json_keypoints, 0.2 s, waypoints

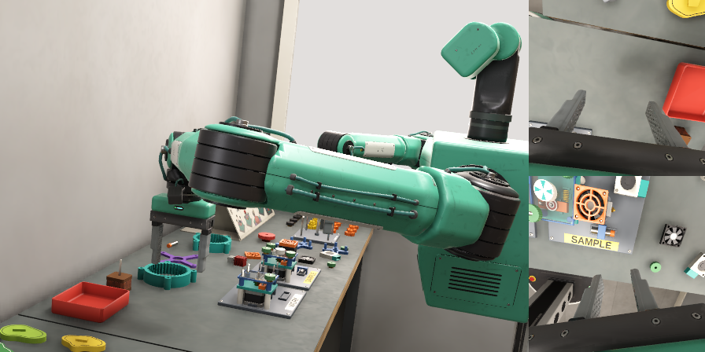R 379 -337 125, 0 1 -100, 34 -94 -1, 36. L 578 161 128, 0 0 -100, 100 0 0, 80. Base. Camera 156 1282 493, 23 -96 -15, -96 -25 10
{"right": {"points": [378.3, -337.8, 244.7, 368.9, -310.2, 125.0, 388.3, -363.0, 124.5]}, "left": {"points": [577.5, 160.1, 248.3, 627.8, 160.6, 128.4, 527.7, 160.7, 128.2]}, "base": [0.0, 0.0, 0.000]}

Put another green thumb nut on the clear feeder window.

{"right": {"points": [369.0, -390.4, 230.8, 353.2, -366.9, 110.8, 385.6, -412.9, 110.7]}, "left": {"points": [577.8, 160.9, 248.3, 627.7, 159.9, 128.3, 527.7, 161.5, 128.3]}, "base": [0.1, 0.4, 0.000]}
